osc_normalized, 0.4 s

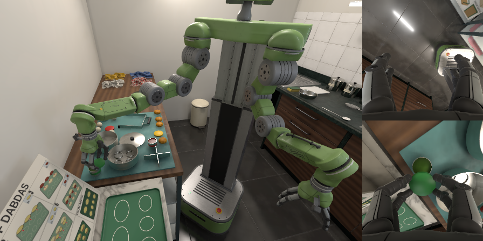R 645 -359 95, 1 -2 -100, -94 -33 0, 43, tips 18 -30 148, 18 29 147, -18 30 146, -18 -31 147. L 343 454 83, 0 0 -100, 0 -100 0, 126, tips 18 74 147, 18 -74 147, -18 -74 147, -18 74 147. Base. Camera 912 276 708, -70 -46 -54, -57 82 3

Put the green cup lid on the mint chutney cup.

[0.049, -0.127, -0.141, -0.126, -0.041, 0.000, 0.56, 0.000, 0.006, -0.002, 0.000, 0.000, 0.000, 0.000, 0.000, 0.000, 0.000, 0.006, -0.003, 0.000, 0.000, 0.000, 0.000, 0.000, 0.000, -1.00, 0.000, 0.000, 0.000, 0.000, 0.000, 0.000, 0.000, 0.000, 0.000, 0.000, 0.000, 0.000, 0.000, 0.000, 0.000]
